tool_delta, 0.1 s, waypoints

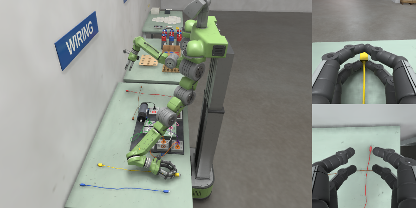R -236 857 1698, -41 91 3, 8 0 100, 30, tips 18 -23 147, 18 23 146, -18 23 147, -18 -23 147. L 106 1086 804, 94 31 -16, -17 0 -99, 0, tips 18 6 144, 18 -4 144, -18 -10 147, -18 11 147. Base. Camera 1925, 0 59 81, 100 0 0

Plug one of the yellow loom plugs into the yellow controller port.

R500500500501500499499t500501500i500500500m500500500r500499500 L515500495503499498500t500503500i500498501m500509497r500491497 B500500500
